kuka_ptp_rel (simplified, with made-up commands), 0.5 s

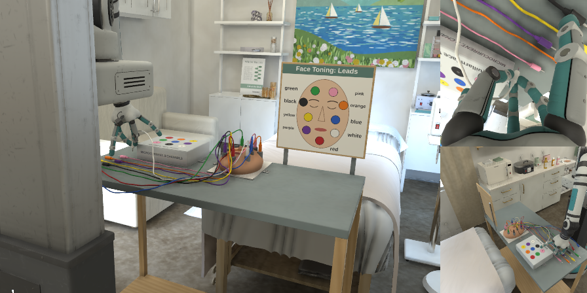R joints -33 57 96 -35 23 3, 568 262 68, 23 -12 -97, 48 88 0, 9, tips 0 -12 146, 101 -33 139, 8 11 146, -7 9 146, -96 -31 141. Torso joints 877. Base. Camera -589 -612 430, 88 40 -25, 42 -91 3

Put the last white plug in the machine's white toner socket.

PTP_REL {A1 4.99, A2 -7.43, A3 1.51, A4 13.50, A5 7.77, A6 -1.33}
GRIP(0.0)
SET_thumb({thumb_x 0.0, thumb_y 2.6, thumb_z -2.0})
SET_index({index_x -5.8, index_y 1.8, index_z 3.6})
SET_middle({middle_x -2.4, middle_y -2.4, middle_z -1.3})
SET_ring({ring_x 2.3, ring_y -2.8, ring_z -1.2})
SET_little({little_x 3.9, little_y 0.8, little_z 2.5})
